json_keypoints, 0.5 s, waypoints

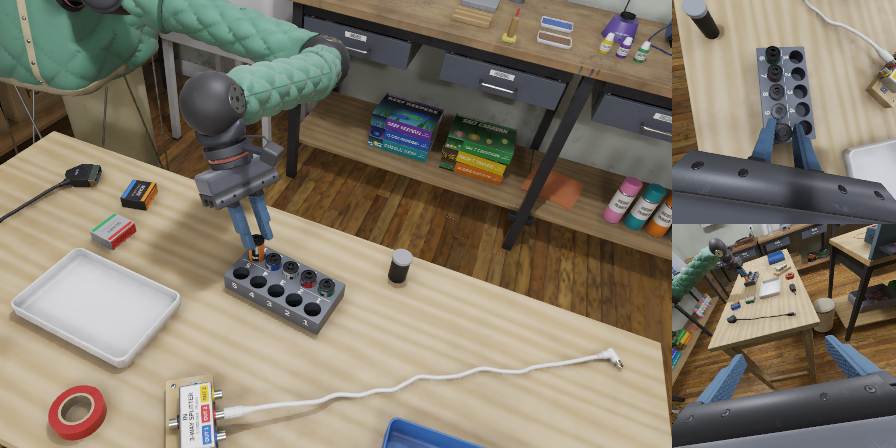R 781 -39 217, 12 87 -47, 99 -16 -5, 110. L 671 797 78, 26 38 -89, 83 -56 0, 24. Camera 1187 972 634, -72 -8 -69, -20 97 10
{"right": {"points": [767.1, -144.0, 274.0, 716.9, -29.1, 220.2, 845.2, -49.4, 214.2]}, "left": {"points": [640.1, 750.6, 184.4, 689.5, 784.6, 78.2, 653.5, 809.0, 78.2]}}

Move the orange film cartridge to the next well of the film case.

{"right": {"points": [767.3, -144.6, 273.7, 717.1, -29.7, 219.8, 845.3, -49.9, 213.9]}, "left": {"points": [640.0, 750.4, 174.3, 685.5, 787.3, 68.2, 657.6, 806.2, 68.2]}}
